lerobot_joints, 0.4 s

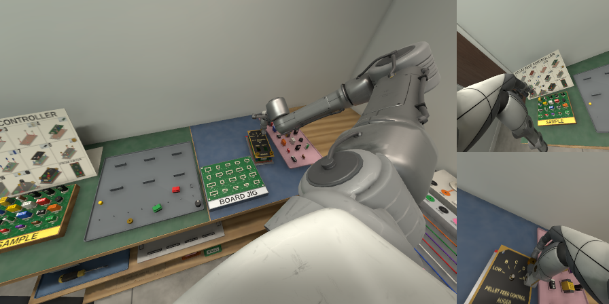R joints 42 95 -87 109 27 -43 111, 520 -615 58, 0 1 -100, 74 -67 -1, 5, tips 17 36 122, 19 65 124, 7 48 68, -11 46 60. L joints 51 73 -16 127 73 -99 54, 579 344 418, 0 0 -100, -100 0 0, 104, tips 9 10 133, 25 -112 135, 6 -113 135, -11 -113 131. Torso joints 827. Base. Head -39 48. Camera 115 -51 643, 51 -42 -75, -63 -77 0
{"right_j1.pos": 42.0, "right_j2.pos": 95.1, "right_j3.pos": -86.8, "right_j4.pos": 108.8, "right_j5.pos": 26.8, "right_j6.pos": -42.7, "right_j7.pos": 111.1, "right_grip.pos": 5, "right_thumb_x.pos": 17.2, "right_thumb_y.pos": 35.6, "right_thumb_z.pos": 122.1, "right_index_x.pos": 19.1, "right_index_y.pos": 65.0, "right_index_z.pos": 123.8, "right_middle_x.pos": 7.0, "right_middle_y.pos": 48.4, "right_middle_z.pos": 67.8, "right_ring_x.pos": -10.7, "right_ring_y.pos": 46.3, "right_ring_z.pos": 60.1, "left_j1.pos": 51.2, "left_j2.pos": 73.4, "left_j3.pos": -16.2, "left_j4.pos": 126.7, "left_j5.pos": 72.7, "left_j6.pos": -99.2, "left_j7.pos": 54.0, "left_grip.pos": 100, "left_thumb_x.pos": 8.8, "left_thumb_y.pos": 9.9, "left_thumb_z.pos": 133.1, "left_index_x.pos": 24.9, "left_index_y.pos": -112.5, "left_index_z.pos": 134.8, "left_middle_x.pos": 6.5, "left_middle_y.pos": -112.6, "left_middle_z.pos": 135.3, "left_ring_x.pos": -11.4, "left_ring_y.pos": -113.3, "left_ring_z.pos": 131.3, "t1.pos": 826.9, "forward.pos": 0.0, "left.pos": 0.0, "turn_left.pos": 0.0, "pan.pos": -39.3, "tilt.pos": 48.3}

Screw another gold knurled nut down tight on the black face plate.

{"right_j1.pos": 48.7, "right_j2.pos": 84.8, "right_j3.pos": -82.6, "right_j4.pos": 106.7, "right_j5.pos": 50.7, "right_j6.pos": -80.3, "right_j7.pos": 139.1, "right_grip.pos": 0, "right_thumb_x.pos": 17.9, "right_thumb_y.pos": 45.6, "right_thumb_z.pos": 118.4, "right_index_x.pos": 20.4, "right_index_y.pos": 54.1, "right_index_z.pos": 118.2, "right_middle_x.pos": 7.0, "right_middle_y.pos": 48.2, "right_middle_z.pos": 68.5, "right_ring_x.pos": -10.6, "right_ring_y.pos": 45.5, "right_ring_z.pos": 60.6, "left_j1.pos": 51.4, "left_j2.pos": 73.4, "left_j3.pos": -16.1, "left_j4.pos": 126.6, "left_j5.pos": 72.9, "left_j6.pos": -99.3, "left_j7.pos": 53.9, "left_grip.pos": 100, "left_thumb_x.pos": 8.8, "left_thumb_y.pos": 9.9, "left_thumb_z.pos": 133.1, "left_index_x.pos": 24.9, "left_index_y.pos": -112.5, "left_index_z.pos": 134.8, "left_middle_x.pos": 6.5, "left_middle_y.pos": -112.6, "left_middle_z.pos": 135.3, "left_ring_x.pos": -11.4, "left_ring_y.pos": -113.3, "left_ring_z.pos": 131.3, "t1.pos": 825.4, "forward.pos": 0.0, "left.pos": 0.0, "turn_left.pos": 0.0, "pan.pos": -39.2, "tilt.pos": 48.3}
